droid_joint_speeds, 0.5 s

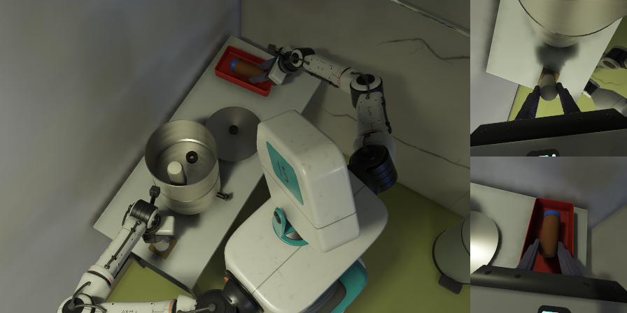R joints 50 48 -78 46 -65 29 -49, 622 -436 29, 55 22 -80, 37 -93 0, 45. L joints 74 49 -102 113 70 -72 25, 380 204 111, 0 0 -100, -69 -72 0, 45. Torso joints 386. Base. Camera -65 289 1696, 28 -25 -93, -68 -73 -1

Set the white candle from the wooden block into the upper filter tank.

[0.00, 0.00, 0.00, 0.01, 0.00, 0.00, 0.00, 0.57, 0.00, 0.00, 0.00, 0.00, 0.00, 0.00, 0.00, 0.73, 0.000, 0.000, 0.000, 0.000]
